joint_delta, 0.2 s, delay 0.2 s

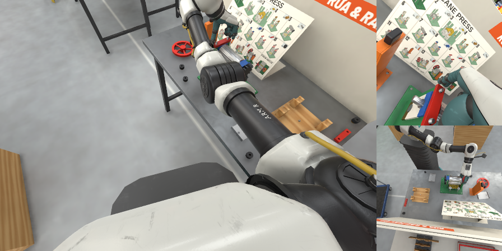R joints 65 -1 39 -39 -92 66, 657 -325 196, -7 -5 -100, 31 -95 2, 95, tips 15 -8 124, 23 101 126, 6 103 126, -10 41 62, -22 40 56. Torso joints 356. Base. Camera 71 -19 637, 44 -12 -89, -25 -97 1

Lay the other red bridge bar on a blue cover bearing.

R506500499500496497501t500498500i500503499m500501499r500500502l500500502 B500500500
